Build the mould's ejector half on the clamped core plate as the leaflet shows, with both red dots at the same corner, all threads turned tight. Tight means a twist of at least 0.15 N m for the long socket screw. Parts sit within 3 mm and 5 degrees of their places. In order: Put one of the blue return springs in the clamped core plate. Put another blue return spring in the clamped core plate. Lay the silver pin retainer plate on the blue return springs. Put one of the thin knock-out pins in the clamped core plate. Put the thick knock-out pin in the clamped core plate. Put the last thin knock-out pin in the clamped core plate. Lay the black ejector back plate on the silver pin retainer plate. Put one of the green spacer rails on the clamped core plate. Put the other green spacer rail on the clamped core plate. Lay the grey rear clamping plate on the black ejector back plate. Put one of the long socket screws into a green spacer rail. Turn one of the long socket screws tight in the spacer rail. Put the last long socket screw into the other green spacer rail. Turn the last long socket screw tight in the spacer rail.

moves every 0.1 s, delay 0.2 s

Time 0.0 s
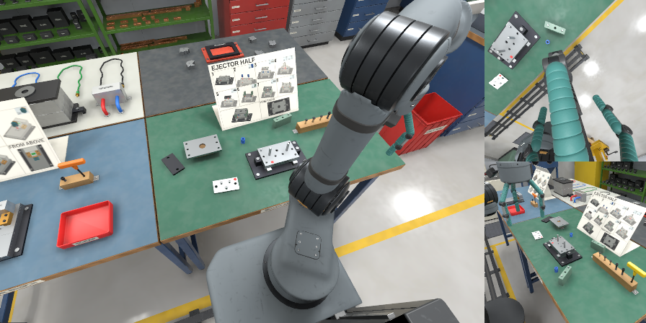C555 R585623355499600499595501531128e544539315

hold
R500503500
R500509500e500509500
R500517500e500518500
R500523500e500522500
R500526500e500521501
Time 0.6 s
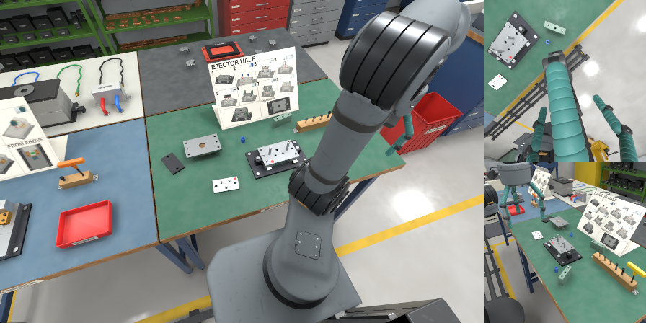C555 R585624355499600499595501531128e544538315

R500523500e500520500
R500519500e500520500
R500519500e500520500
R500520500e500520500
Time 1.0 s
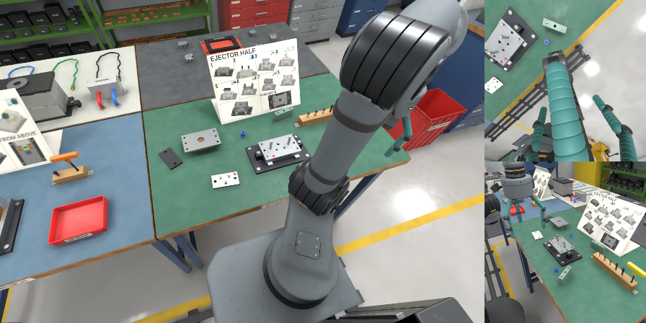C555 R585625355499600499595501531128e544539315

R500515500e500520499
R500507500e499514499
hold
hold
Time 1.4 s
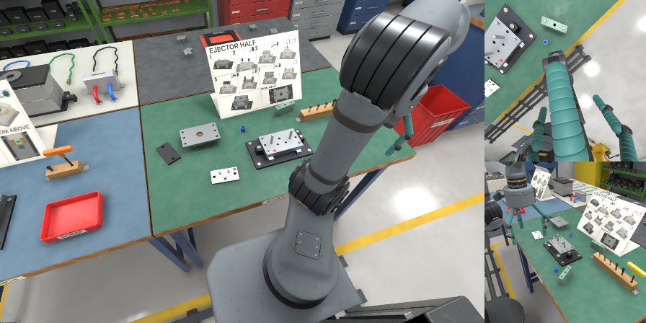C555 R585623355499600499595501531128e544538315

hold
hold
R498500502501502500500
R495499504501504500494
R487501510503510501500
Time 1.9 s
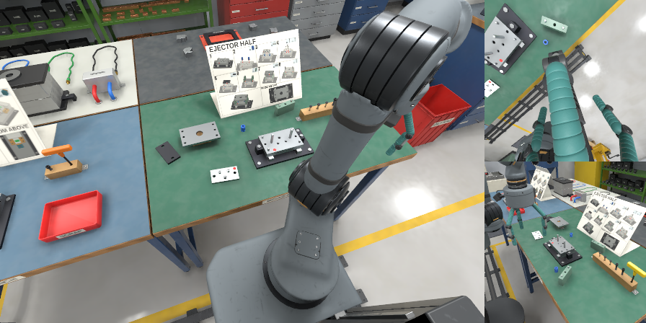C555 R585623355499600499595501531128e544539315

R479505517506517502482
R471510523507522503500
R465514528507524503482
R462516530507524504500
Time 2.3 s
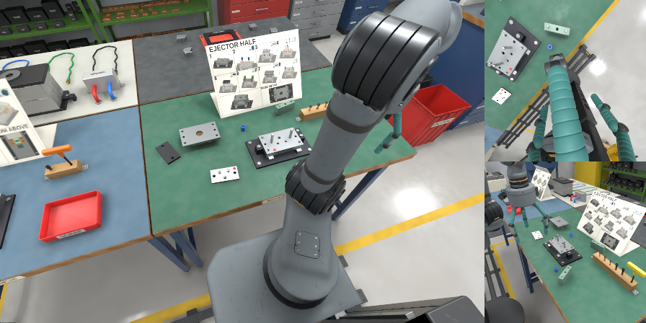C555 R579624360498600504599501516116e540539314

R460517531508523505480
R460518531508523506500
R459519532508523506484
R458520533508523507500
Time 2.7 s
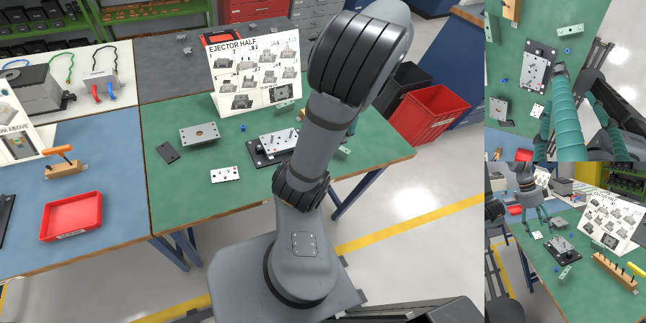C555 R563631372496599516598507480091e533539316

R456521534507523508481
R456522534507523508500
R456523534508522509485
R456524534508522510500
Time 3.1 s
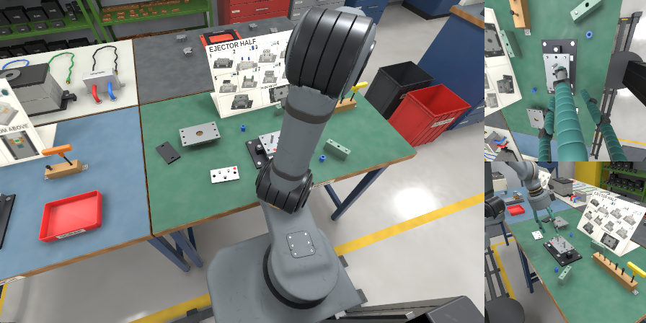C555 R545640387494596527583520448069e526540321

R456525534507521510486
R457525534507520510500
R458525532506520511500e479516528
R461525530505518511500e472524524
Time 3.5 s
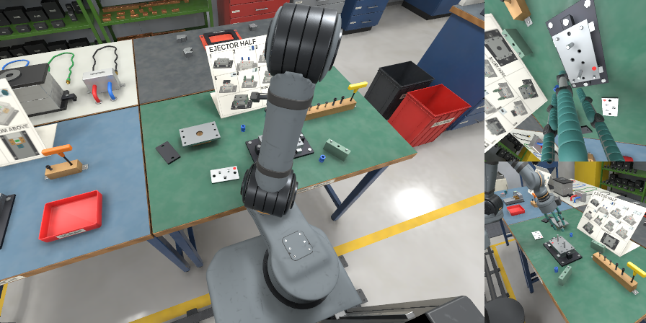C555 R528649400492593537561534428053e520543332

R462525529506517510500e470529519
R468524525505514508500e475529514
R477521519504510505500
R486513513503505503500
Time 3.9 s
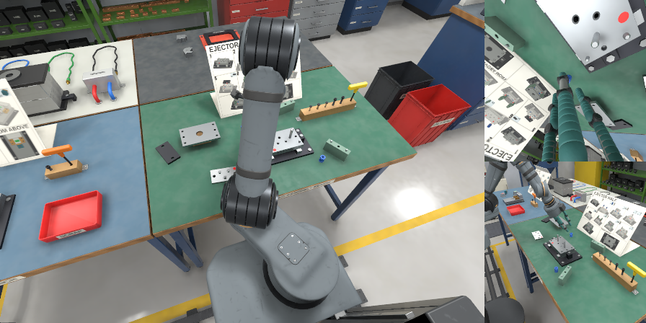C555 R508663415489587548528549417047e510552344

R492506507
R497502504
R499501502
hold
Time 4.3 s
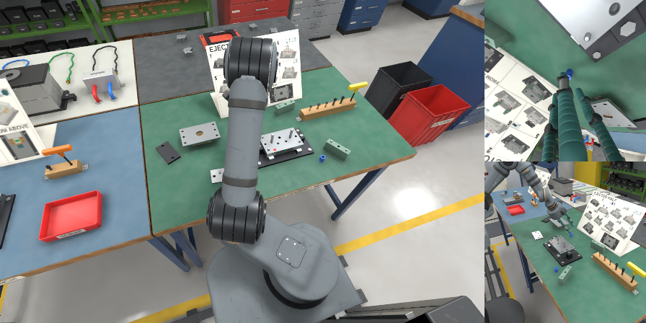C555 R501669421489585551517552416047e504560347

hold
hold
hold
R501506503
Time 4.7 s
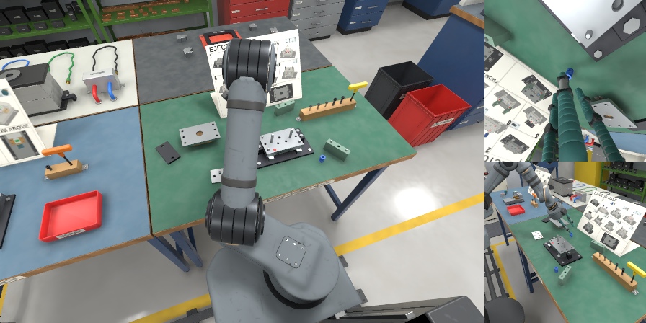C555 R500670421489585552517553417047e504561347

R502512505
R501515506
R500515507
R500514506
R500512505
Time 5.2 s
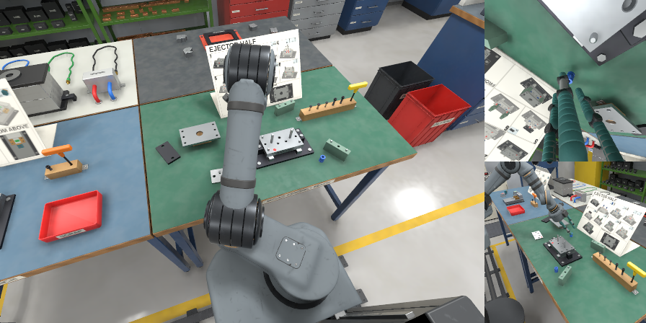C555 R501674423489585551517553417047e504565349

R499508503
R500504502500500500467
R500502501
R500502501
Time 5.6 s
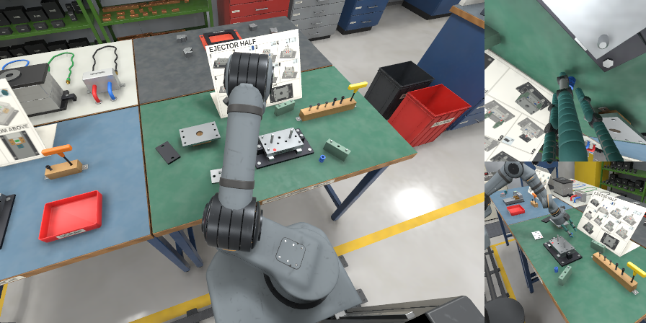C555 R501679425489585551517553417047e504570351

hold
hold
hold
hold
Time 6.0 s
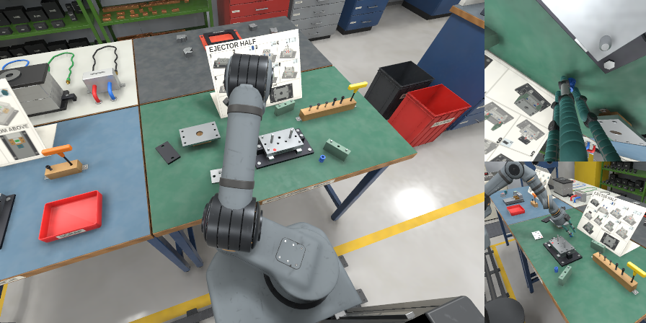C555 R501680426489585551517552417029e504571352

hold
hold
hold
R500494500
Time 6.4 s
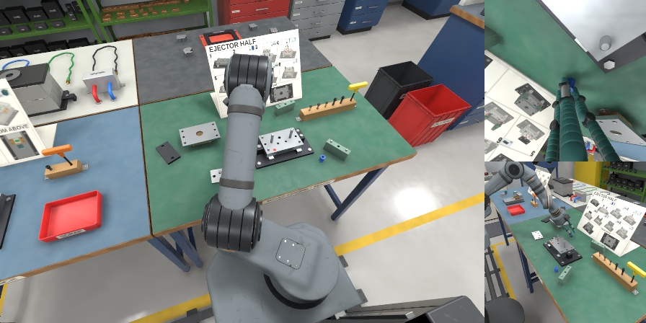C555 R501680426489585551517553417023e504571352

R500488499
R503479497500501500500
R508472493500502500500
R516466484500504500500
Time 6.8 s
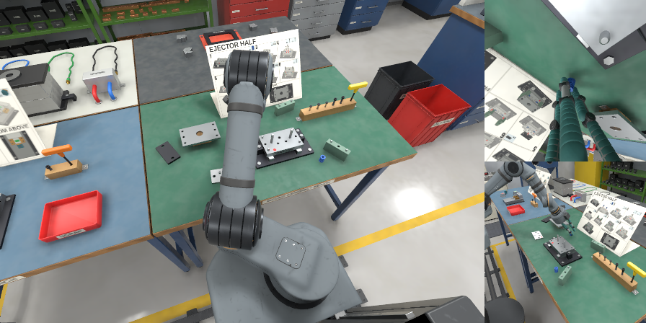C555 R501677425489585552517553417023e504568351

R523464476499505500500
R529468470499505500500
R532475467499505501500
R534480466499506501500
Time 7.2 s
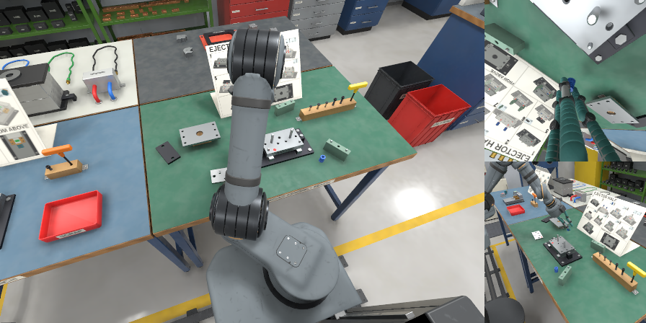C555 R507663419493585553513553416023e506555343

R535484465499506500500
R531491468499505500500
R524497474499504500500
R516501484499503500500
